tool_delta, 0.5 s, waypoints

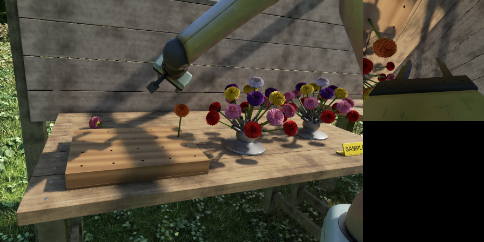R -32 124 805, -11 45 88, -83 -54 17, 63. Base. Camera 349, 2 30 95, 100 -8 0

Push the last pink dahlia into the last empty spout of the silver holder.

R602570594460521453500 B500500500
